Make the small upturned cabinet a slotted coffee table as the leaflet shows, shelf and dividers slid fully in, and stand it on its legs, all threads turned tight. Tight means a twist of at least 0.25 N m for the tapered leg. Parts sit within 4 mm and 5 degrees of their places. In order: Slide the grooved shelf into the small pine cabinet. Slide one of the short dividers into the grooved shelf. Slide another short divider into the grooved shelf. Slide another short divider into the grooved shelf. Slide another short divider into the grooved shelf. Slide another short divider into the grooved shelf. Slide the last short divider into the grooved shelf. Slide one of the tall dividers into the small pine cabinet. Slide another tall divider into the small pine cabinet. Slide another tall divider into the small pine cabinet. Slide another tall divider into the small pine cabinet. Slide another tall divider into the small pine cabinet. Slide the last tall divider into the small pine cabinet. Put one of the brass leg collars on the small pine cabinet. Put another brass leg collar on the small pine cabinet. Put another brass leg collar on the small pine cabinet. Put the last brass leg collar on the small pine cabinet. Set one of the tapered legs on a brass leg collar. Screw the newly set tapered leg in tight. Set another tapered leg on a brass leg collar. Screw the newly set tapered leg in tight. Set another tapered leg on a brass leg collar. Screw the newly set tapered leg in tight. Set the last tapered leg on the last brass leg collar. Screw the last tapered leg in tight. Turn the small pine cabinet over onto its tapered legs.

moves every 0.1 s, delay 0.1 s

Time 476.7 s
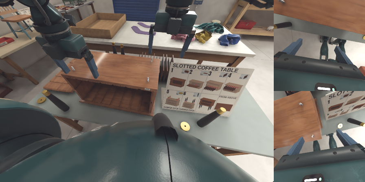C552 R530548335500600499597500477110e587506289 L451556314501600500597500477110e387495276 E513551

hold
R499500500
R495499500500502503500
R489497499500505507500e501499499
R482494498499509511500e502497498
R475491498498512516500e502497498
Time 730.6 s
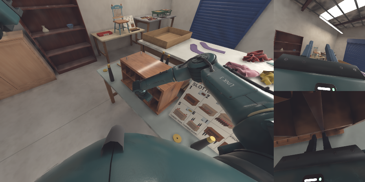C547 R525638358539587531562500422020e561547322 L414492340492454588600500509042e369544242 E489547

R483492486500500500496
R483475486
R489459490e502475502
R495449496e507467502
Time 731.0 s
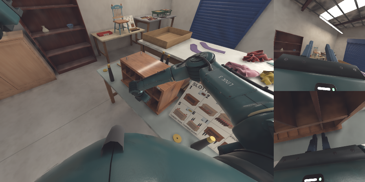C547 R519630353539586532562501422016e560541322 L414492340492454588600500509042e369544242 E489547

R498446499e510465499
R501445500e510469498
R504446501e514470496
R511447504e518470494
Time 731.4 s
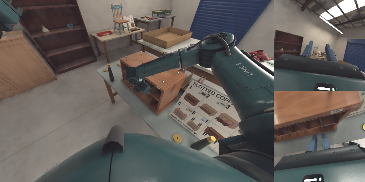C547 R518607352539587532562501422016e565527322 L414492340492454588600500509042e369544242 E489547

R519451506e523474492
R530459510499500500500e531478489
R539468514e537484487
R546480516499500501500e541492485
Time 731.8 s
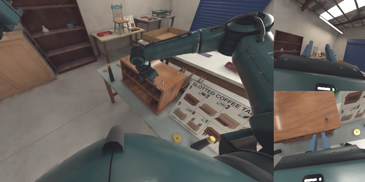C547 R528587356538587531563501422016e578517317 L414492340492454588600500509042e369544242 E489547

R550489517499500501500e541497484
R552496517e539502483
R552499517499499501500e535505483
R552501518e533506482
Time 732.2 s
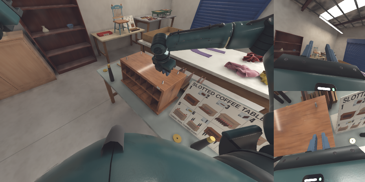C547 R550583363537588531563501422016e595518310 L414492340492454588600500509042e369544242 E489547

R552500518e529506482
R552500518499500501500e525506483
R551500517
R552500517
